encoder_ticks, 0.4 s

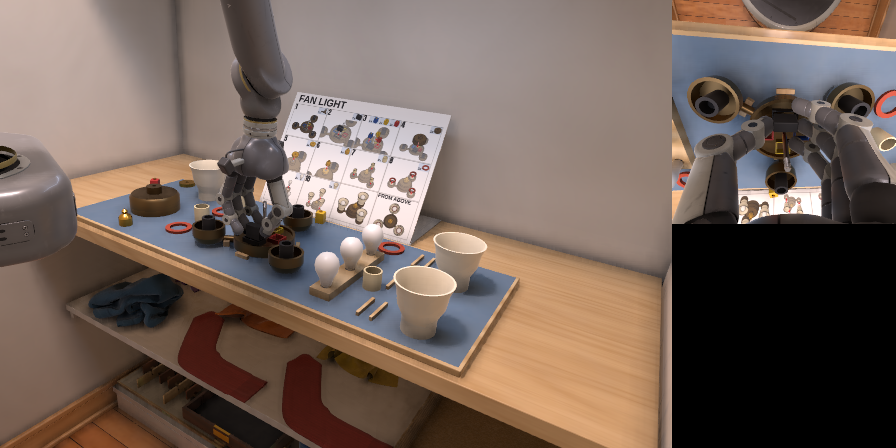R joints 4 35 22 120 -27 33 -88, 499 140 73, -1 6 -100, -36 93 6, 29, tips 0 -25 175, 30 18 176, 0 27 179, -30 18 177. Torso joints 791. Base. Camera 77 -646 440, 57 73 -38, 80 -60 6
2093,2445,2303,3413,1735,2418,1047,29,0,-25,175,30,18,176,0,27,179,-30,18,177,791,0,0,2048

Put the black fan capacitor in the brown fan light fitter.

2085,2458,2295,3411,1731,2404,1057,14,0,-20,174,30,19,177,0,16,176,-30,19,177,791,0,0,2048
